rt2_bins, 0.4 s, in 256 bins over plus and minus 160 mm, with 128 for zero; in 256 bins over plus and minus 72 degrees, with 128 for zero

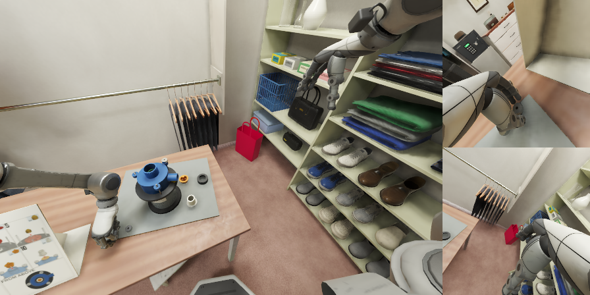R 500 -323 527, 0 0 -100, 100 0 0, 104, tips 9 -10 133, 25 112 135, 7 113 135, -11 113 131. L 399 399 27, 0 0 -100, 99 -10 0, 34, tips 14 -26 134, 26 -76 135, 7 -76 136, -11 -43 71. Base. Camera 138 -11 699, 73 -10 -68, -13 -99 0

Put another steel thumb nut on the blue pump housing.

0 128 128 128 128 128 128 0 128 128 128 128 128 128 128 128 128 128 128 128 128 128 128 128 128 128 182 128 125 128 128 131 128 128 132 128 128 128 128 128 128 128
